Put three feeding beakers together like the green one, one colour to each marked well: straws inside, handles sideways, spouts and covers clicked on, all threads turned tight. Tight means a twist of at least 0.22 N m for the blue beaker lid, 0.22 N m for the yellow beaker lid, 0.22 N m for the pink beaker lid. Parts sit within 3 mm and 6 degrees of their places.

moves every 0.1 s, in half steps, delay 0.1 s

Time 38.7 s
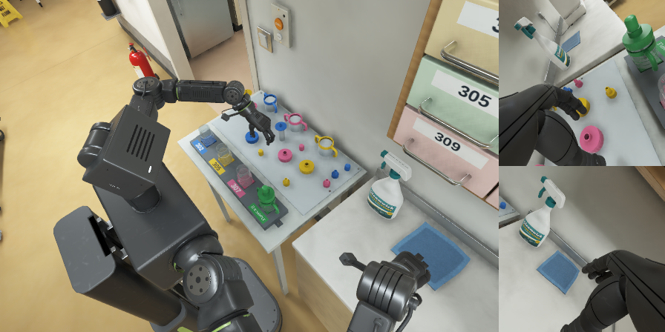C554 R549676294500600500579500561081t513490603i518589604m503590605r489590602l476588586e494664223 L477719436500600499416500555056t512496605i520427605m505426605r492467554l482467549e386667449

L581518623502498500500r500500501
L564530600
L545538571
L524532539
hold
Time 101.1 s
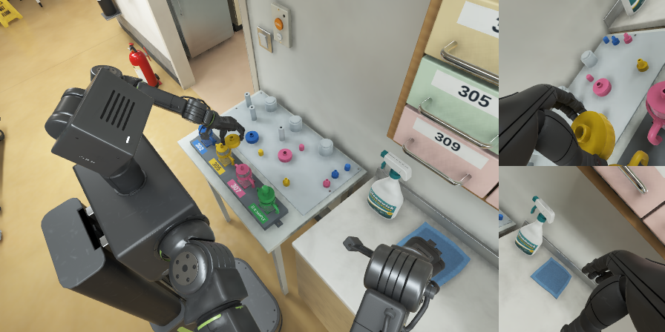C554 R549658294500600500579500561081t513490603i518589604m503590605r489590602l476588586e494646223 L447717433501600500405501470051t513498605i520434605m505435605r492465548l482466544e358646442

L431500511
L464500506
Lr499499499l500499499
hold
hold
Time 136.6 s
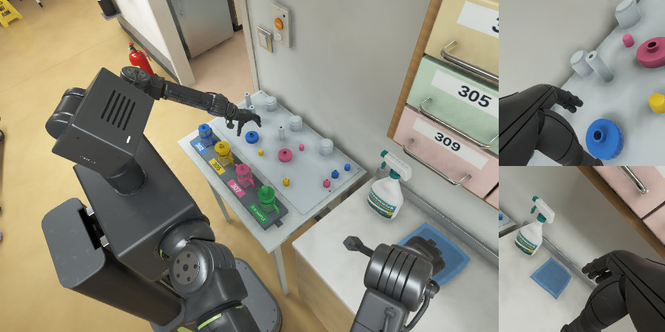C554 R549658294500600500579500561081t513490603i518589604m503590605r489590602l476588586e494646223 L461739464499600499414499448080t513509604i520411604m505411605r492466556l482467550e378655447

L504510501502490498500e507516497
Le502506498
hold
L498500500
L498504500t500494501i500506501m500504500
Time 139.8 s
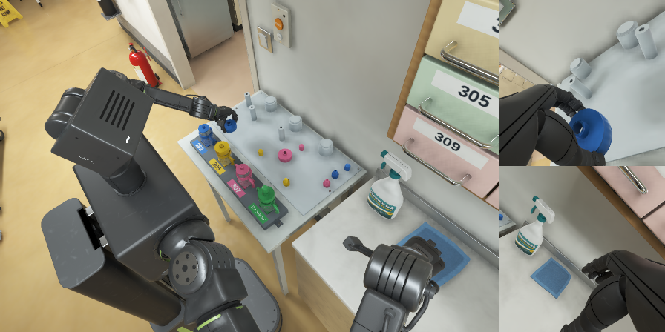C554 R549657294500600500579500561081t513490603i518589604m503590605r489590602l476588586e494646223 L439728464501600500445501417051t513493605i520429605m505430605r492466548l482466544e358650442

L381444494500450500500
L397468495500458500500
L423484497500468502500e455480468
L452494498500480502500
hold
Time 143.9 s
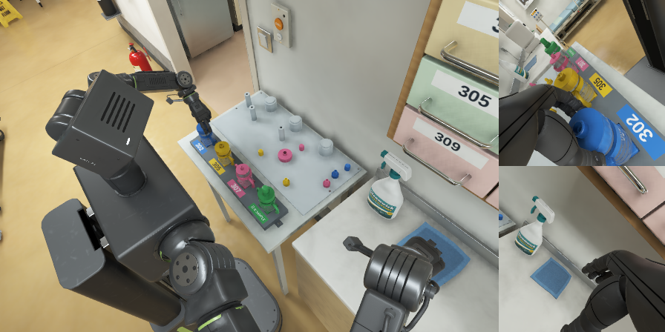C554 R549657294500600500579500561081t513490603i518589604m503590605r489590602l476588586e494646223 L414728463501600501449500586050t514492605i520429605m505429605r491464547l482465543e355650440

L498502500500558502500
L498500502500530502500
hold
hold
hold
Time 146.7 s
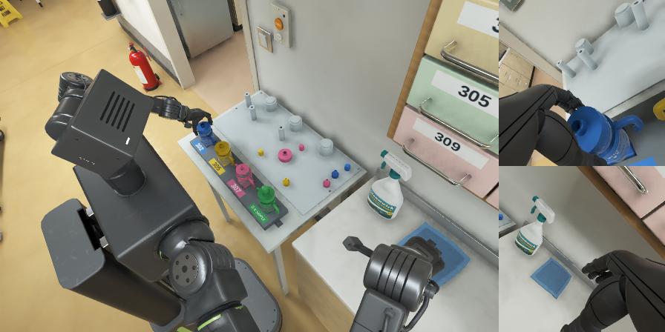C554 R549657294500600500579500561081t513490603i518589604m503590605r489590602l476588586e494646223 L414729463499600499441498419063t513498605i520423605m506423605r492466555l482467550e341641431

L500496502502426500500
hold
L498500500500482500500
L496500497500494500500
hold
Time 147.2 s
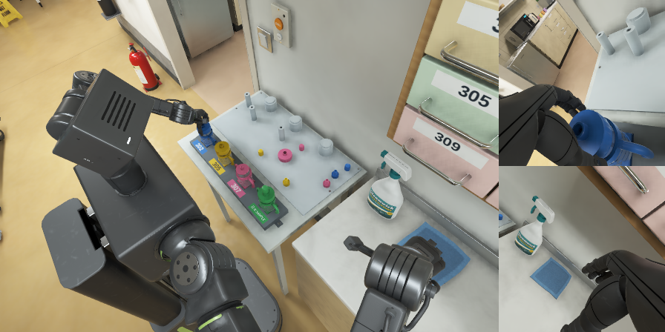C554 R550658294500600500579500561081t513490603i518589604m503590605r489590602l476588586e494646223 L415728463500600500486500401063t513498605i520423605m506423605r492466555l482467550e346644435

hold
Lt500499500i500502500m500502500
Lt500496500i500505500m500505500
L500500500500502500500t500495500
L498500500500504500500i500505500m500505500
L498500500500518500500t500499500i500505500m500505500
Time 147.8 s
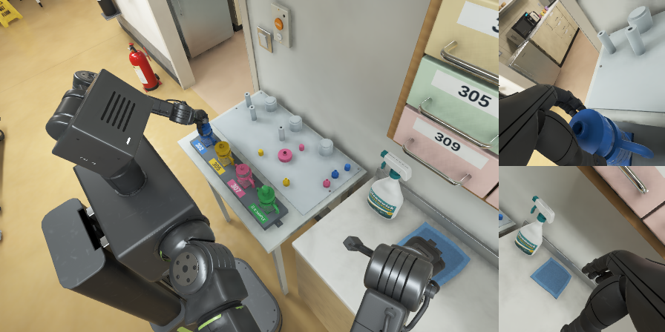C554 R549658294500600500579500561081t513490603i518589604m503590605r489590602l476588586e494646223 L414728463500600500487500401056t513496605i520427605m506427605r492466555l482467550e347644435

L498500500500538500500t500501500i500505500m500502500
L498502500500576500500t500495500i499502500
L498502498500606500500t500484499i499504500m500504499r500500498l500500499
L496500497500612500500t501476498i499508500m500509499l501500498
L496498497500602498500t500475497i499510499m500510498r500500497
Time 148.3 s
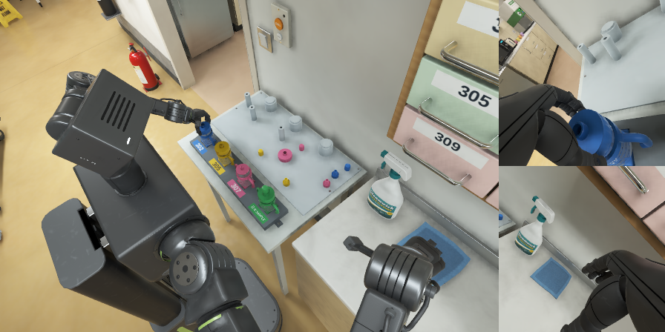C554 R549658294500600500579500561081t513490603i518589604m503590605r489590602l476588586e494646223 L415729463499600499455499411053t513495604i520430605m506429605r492466555l482467550e342642432

L496498499500588498500t500476497i499513499m500513498l501500498
L498500500500580498500r500500498l500500498
L498498502500570498500r500500498l500500498
L499498504503562496500r500500498l500500498
L499498504503556496500
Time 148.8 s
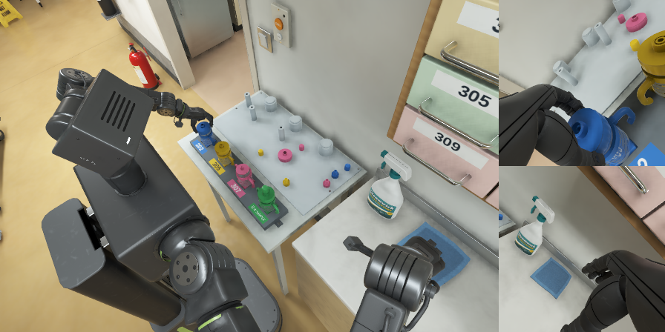C554 R549658294500600500579500561081t513490603i518589604m503590605r489590602l476588586e494646223 L414729463498600499410498456051t513493605i520429605m506429605r492467552l482467546e341637431

L500500502500556498500r500500498l500499498
L500500500500558498500
L500500498500580500500
L500500500500608498500r500499499l500499499
L500500500498632498500
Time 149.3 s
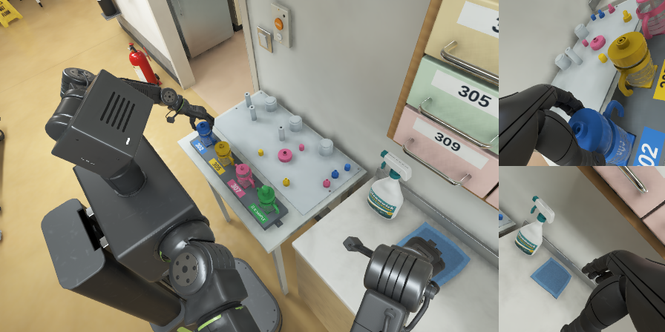C554 R549658294500600500579500561081t513490603i518589604m503590605r489590602l476588586e494646223 L414729463499600500400499496051t513493605i520429605m506429605r492467549l482466544e343639432

L500500500498644498500
L500500500498648498500
L500500500500648500500r500499499
L498500500500626502500
L498500498500596502500e568516530
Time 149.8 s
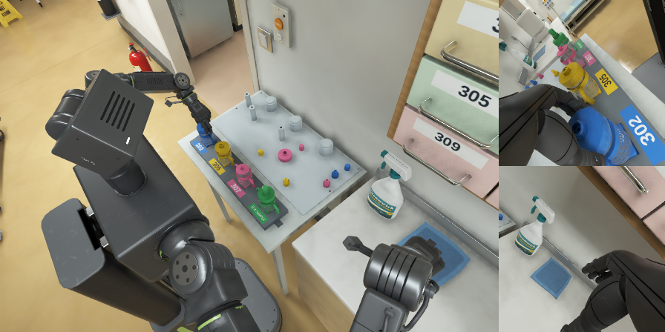C554 R549657294500600500579500561081t513490603i518589604m503590605r489590602l476588586e494646223 L414729463501600500440501580051t513493605i520429605m506429605r492466548l482465543e355649440

L498500500500560502500
Li500513499r499499499
hold
hold
hold
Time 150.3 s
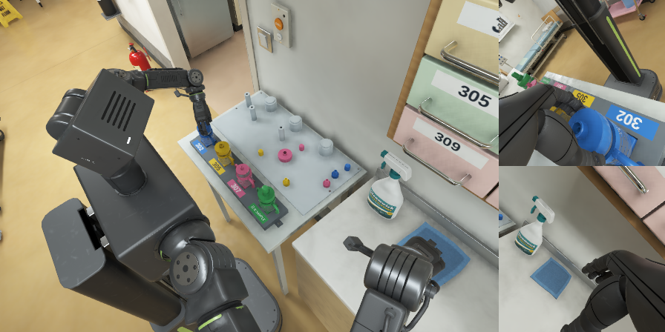C554 R549658294500600500579500561081t513490603i518589604m503590605r489590602l476588586e494646223 L415729463501600499480501598051t513493605i521429605m506429605r491464547l482465543e364651444

hold
Lt500486499i499508500m499508499
Lt500498500i500501500m500501500
Lt500501500i500499500m500499500
L498498500502494500500t500501500i500499500m500499500
L498498500502466500500t500502500i500498500m500498500
L498498500500432500500t500502500i500498500m500498500
L498498498500400500500t500504500i500495500m500495500r500500501l500500501
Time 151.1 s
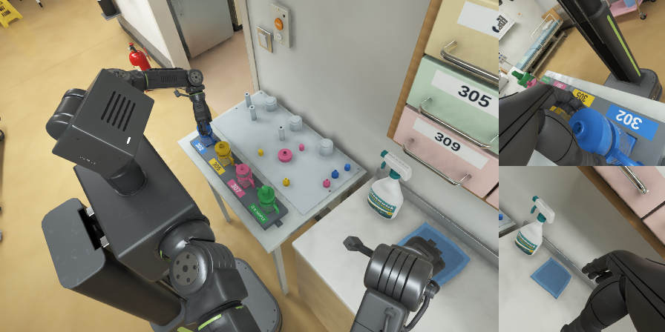C554 R549658294500600500579500561081t513490603i518589604m503590605r489590602l476588586e494646223 L415729463500600500475500597055t513495605i521427606m506427606r491464547l482465543e363651444

L496498499500378500500t500503500i499497500m500496500r500501503l501502503
L496496499500366498500r501503504l500502505
L498496500500362498500r500501505l500501503
L498498498500362498500e429462453
Re498498498 L498498498500368498500r500500503l501500501
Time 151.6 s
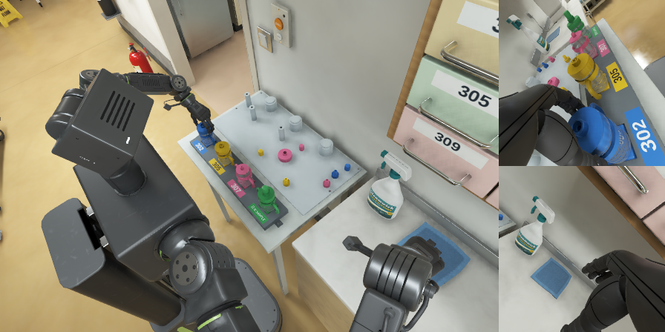C554 R549657294500600500579500561081t513490603i518589604m503590605r489590602l476588586e494646223 L414729464499600501413499550063t513499605i520423606m506423605r492466551l482467547e349645437

L498498498501386496500r500500502e457470468
L500494498501408496500r500500502l500500501
L501496496501426496500l500500501
L503496494499434496500r500500501l500500502
L503496496501434496500
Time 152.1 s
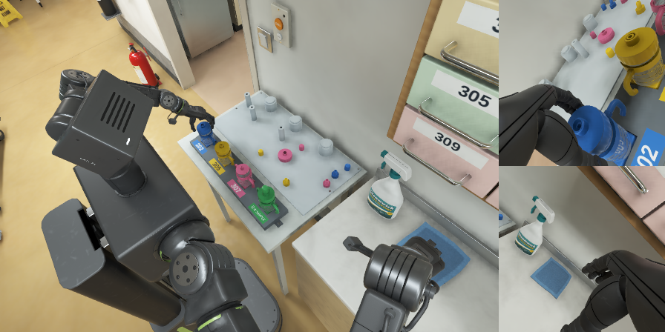C554 R549658294500600500579500561081t513490603i518589604m503590605r489590602l476588586e494646223 L414729464498600500403498475063t513499605i520423606m506423605r492466555l482467549e341639431

L503498496500426498500
L502496500502416498500
L501496504502402498500
L501496504505386497500
L501496504505382497500
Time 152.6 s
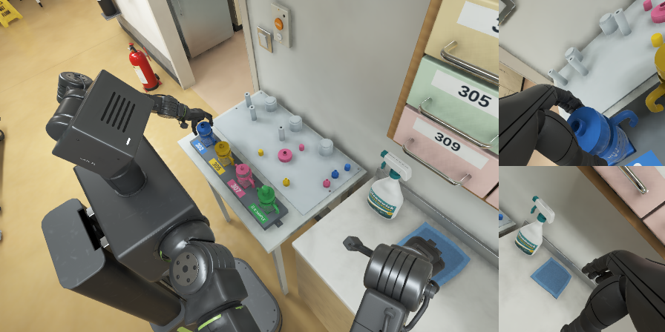C554 R549657294500600500579500561081t513490603i518589604m503590605r489590602l476588586e494646223 L414729463498600499429498429063t513499605i520423606m506423605r492466555l482467550e340640430

L502496502504398499500
L500496502502426500500
L498498500500458500500
hold
hold
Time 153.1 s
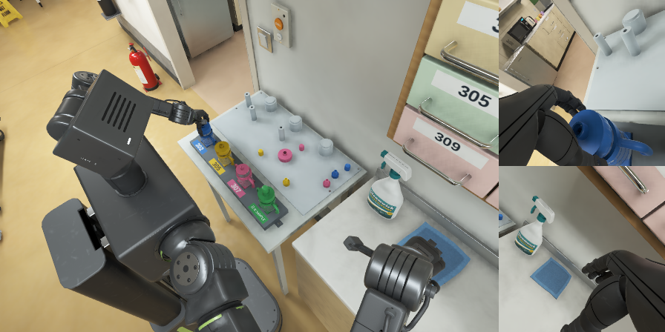C554 R550658294500600500579500561081t513490603i518589604m503590605r489590602l476588586e494646223 L415729463500600500485500401063t513499605i520423606m506422605r492466555l482467550e346645435

hold
hold
Lt500499500m500501500
Lt500496500i500504500m500505500
L500500498500502500500
L498500498500504500500t499496500i500504500m500505500
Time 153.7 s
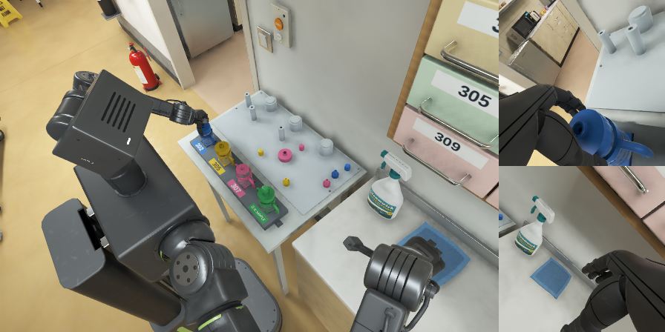C554 R549658294500600500579500561081t513490603i518589604m503590605r489590602l476588586e494646223 L414729463500600500488500401061t513498605i520424606m506424605r492466555l482467550e347645435

L498500498500518500500t499496500i500504500m500505500
L498500500500538500500t500499500i500504500m500505500
L498502500500576500500t500501500i500504500m500500499
Re500500502 L496502499500606500500t500495500i500501500m500502499e455482464
L496500497500612500500t500485499i499504500m500505499r500500498l500500498
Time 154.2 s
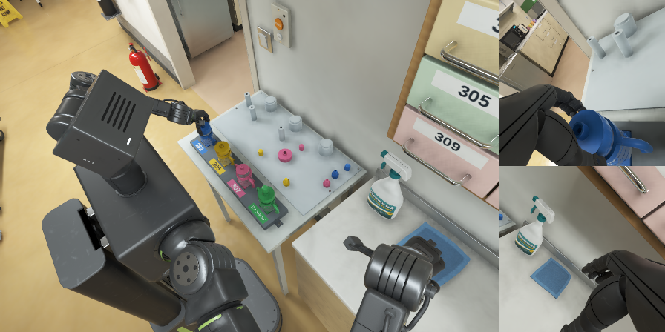C554 R549658294500600500579500561081t513490603i518589604m503590605r489590602l476588586e494646223 L415729463500600499469499405054t513497605i520429606m506429605r492466555l482467550e344643433

L496498497500602498500t501476497i499508499m500510498l501500498
L498498500501590496500t500477497i499511499m500512498r500500497
L498496500501580496500t500477497i499513499m500514498l501500498
L500496502503572496500r500500498
L499496504502564498500r500500498l500500498
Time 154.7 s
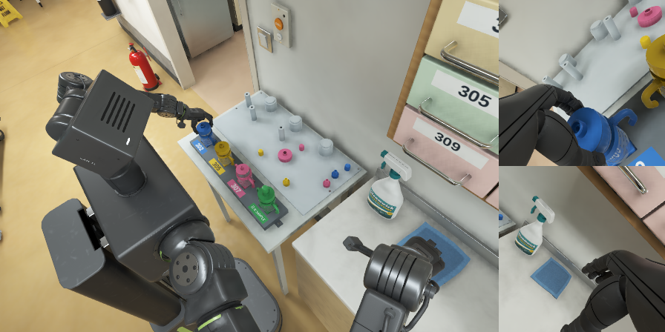C554 R549657294500600500579500561081t513490603i518589604m503590605r489590602l476588586e494646223 L414729463499600499415498447051t514493604i520429605m506429605r492466553l483467548e340640430

L499498504502560498500t499477497r500500498l500500498
L500498502500560498500
L500498498500568498500r500500498l500499498
L500498498500594498500
L500498498500620498500
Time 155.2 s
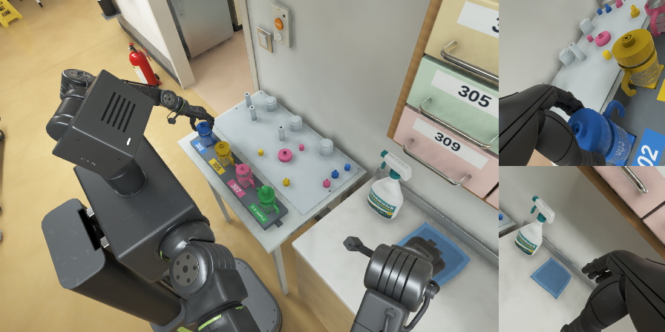C554 R549658294500600500579500561081t513490603i518589604m503590605r489590602l476588586e494646223 L414729463499600500401499488051t513493605i520430605m506430605r492466550l482467545e342640432

L502498498498640498500r500499498l500499499
L502498498498648498500
L500498500498650500500
L498498500500642500500
L498498500500614500500
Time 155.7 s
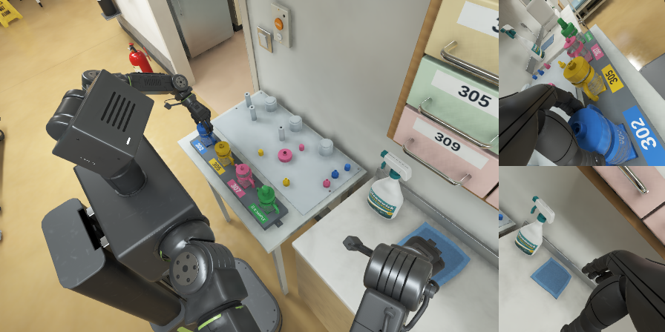C554 R549657294500600500579500561081t513490603i518589604m503590605r489590602l476588586e494646223 L414729463500600500431500572051t513493605i520430605m506430605r492465548l482465543e354648439

L498498498500580502500r499499499l500500499e557510524
L498498498502546502500
L498498500502522502500
hold
hold
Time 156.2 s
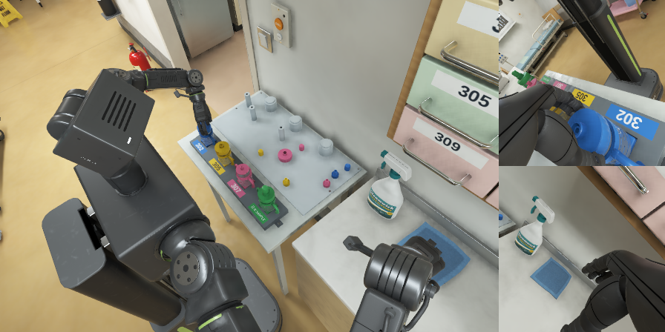C554 R549657294500600500579500561081t513490603i518589604m503590605r489590602l476588586e494646223 L415729463501600500479500598051t513493605i520430605m506430605r491465547l482465543e364651444

hold
Lt500484499i500507500m500508499
Lt500496500i500502500m500502500
Lt500501500i500499500m500499500
L498498500500494500500t500501500i500499500m500499500
L496498497500466500500t500502500i500498500m500498500
L496498497500434500500t500502500i500498500m500498500
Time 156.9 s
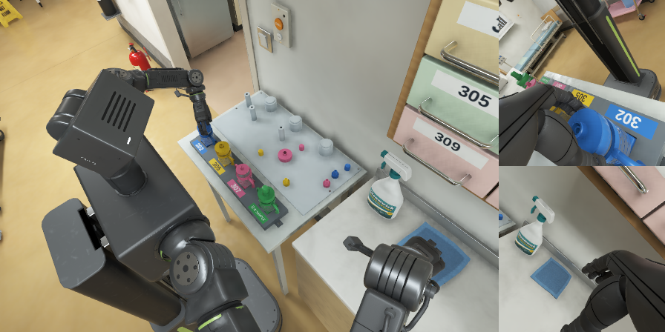C554 R549658294500600500579500561081t513490603i518589604m503590605r489590602l476588586e494646223 L415729463500600500478500598055t513496605i520428606m506428605r491465547l482465543e364651444

L496498497500400500500t500504500i500495500m500495500r500500501l500500501
L498498500500378500500t500503500r500501505l501501504
L498498500500366500500t500501500l500501503
L498498500500362498500r500501503l501501505
L498498500500362498500r501502503
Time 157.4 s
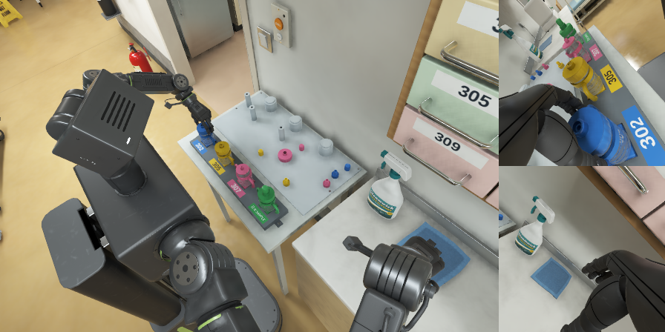C554 R549657294500600500579500561081t513490603i518589604m503590605r489590602l476588586e494646223 L414729463499600500418499558063t513499605i520423606m506423606r491466551l482466546e352647439

L496498497500366498500l501501503
L498496498500386498500r500501502
L501494496501410496500l500500501
L503494496501428496500r500499501l500500501e484480487
L503496496501438496500
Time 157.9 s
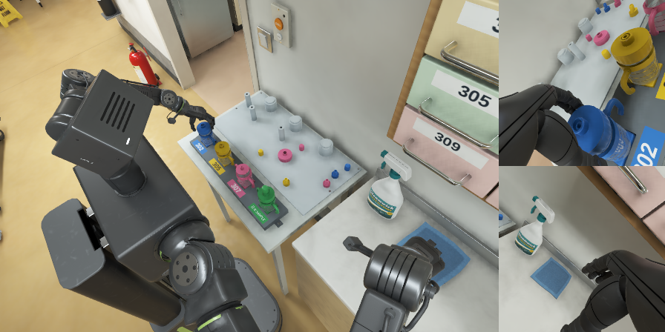C554 R549657294500600500579500561081t513490603i518589604m503590605r489590602l476588586e494646223 L414729464498600500402498480063t513498605i520423606m506423605r492467554l482467549e342639432

L503498496500438498500r500499501
L501498496500430498500
L500498500500418498500r500500501
L501496504503406496500r500500501
L503496505505390497500
